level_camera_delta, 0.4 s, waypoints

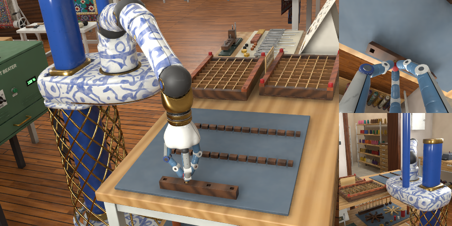R -31 612 900, -1 100 -1, 92 0 -38, 9, tips 0 -12 146, 10 5 146, -12 7 146. Base. Camera 671, -5 44 90, 99 12 0

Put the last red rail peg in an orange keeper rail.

R500489500500500500491t500514492i481489487m518489488 B500500500
